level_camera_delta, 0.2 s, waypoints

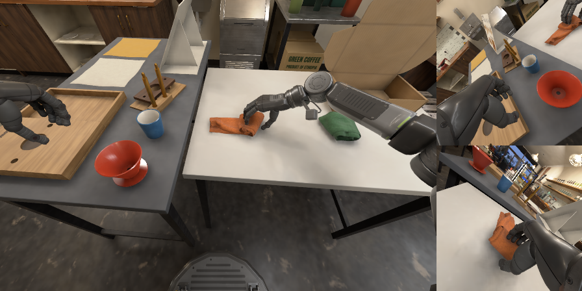R 138 429 444, -26 96 6, -94 -26 21, 49, tips 15 15 124, 21 79 125, 4 79 125, -13 79 122, -28 82 109. L -360 260 253, 0 100 0, -21 0 -98, 39, tips 15 -20 124, 21 -74 125, 4 -73 126, -13 -74 122, -27 -76 109. Base. Head 0 43. Camera 423, 0 78 62, 100 0 0

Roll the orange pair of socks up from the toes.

R498500501500500503492t500504500i500495500m500495500r500495500l500496500 L500500500500500500500t500500500i500500500m500500499r500499500l500500500 B500500500
